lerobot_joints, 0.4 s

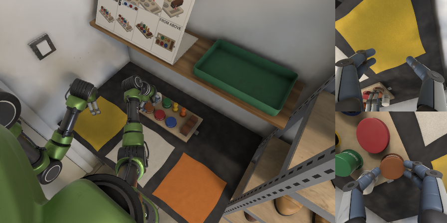R joints -41 31 68 -36 -81 -115, 575 128 51, 0 0 -100, -91 40 0, 49, tips 0 -32 145, 12 34 147, -12 34 147. L joints 10 -14 135 -28 -91 -142, 378 324 111, 0 0 -100, 57 82 0, 67, tips 0 43 146, 12 -42 147, -12 -42 146. Torso joints 599. Base. Camera 131 -308 991, 43 30 -85, 59 -80 1
{"right_j1.pos": -41.3, "right_j2.pos": 31.2, "right_j3.pos": 67.7, "right_j4.pos": -36.1, "right_j5.pos": -81.4, "right_j6.pos": -115.0, "right_grip.pos": 39, "right_thumb_x.pos": 0.0, "right_thumb_y.pos": -31.8, "right_thumb_z.pos": 145.3, "right_index_x.pos": 11.5, "right_index_y.pos": 34.2, "right_index_z.pos": 146.6, "right_middle_x.pos": -11.5, "right_middle_y.pos": 34.2, "right_middle_z.pos": 146.6, "left_j1.pos": 9.6, "left_j2.pos": -13.5, "left_j3.pos": 135.2, "left_j4.pos": -27.6, "left_j5.pos": -91.3, "left_j6.pos": -142.3, "left_grip.pos": 53, "left_thumb_x.pos": 0.0, "left_thumb_y.pos": 42.8, "left_thumb_z.pos": 145.5, "left_index_x.pos": 11.5, "left_index_y.pos": -41.9, "left_index_z.pos": 146.5, "left_middle_x.pos": -11.5, "left_middle_y.pos": -41.6, "left_middle_z.pos": 146.3, "t1.pos": 599.1, "forward.pos": 0.0, "left.pos": 0.0, "turn_left.pos": 0.0}

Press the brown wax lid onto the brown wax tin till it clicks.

{"right_j1.pos": -41.3, "right_j2.pos": 31.3, "right_j3.pos": 66.7, "right_j4.pos": -36.1, "right_j5.pos": -80.7, "right_j6.pos": -114.4, "right_grip.pos": 27, "right_thumb_x.pos": 0.0, "right_thumb_y.pos": -16.6, "right_thumb_z.pos": 142.1, "right_index_x.pos": 11.5, "right_index_y.pos": 21.0, "right_index_z.pos": 144.5, "right_middle_x.pos": -11.5, "right_middle_y.pos": 21.0, "right_middle_z.pos": 144.4, "left_j1.pos": 9.6, "left_j2.pos": -13.4, "left_j3.pos": 135.1, "left_j4.pos": -27.6, "left_j5.pos": -91.3, "left_j6.pos": -142.4, "left_grip.pos": 54, "left_thumb_x.pos": 0.0, "left_thumb_y.pos": 43.0, "left_thumb_z.pos": 145.5, "left_index_x.pos": 11.5, "left_index_y.pos": -42.2, "left_index_z.pos": 146.5, "left_middle_x.pos": -11.5, "left_middle_y.pos": -42.0, "left_middle_z.pos": 146.3, "t1.pos": 599.0, "forward.pos": -0.2, "left.pos": -0.1, "turn_left.pos": 0.0}
